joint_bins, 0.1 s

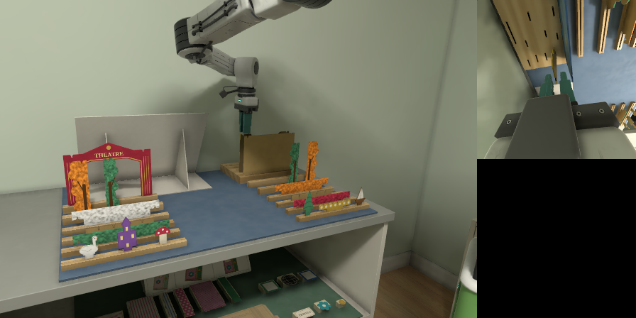R joints 1 74 97 72 -76 -79 40, 741 -364 202, 1 0 -100, -91 42 -1, 17. Torso joints 603. Base. Camera -15 637 427, 59 -76 -26, -78 -62 3

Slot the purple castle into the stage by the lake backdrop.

122 128 130 145 131 126 117 97 128 128 128 128
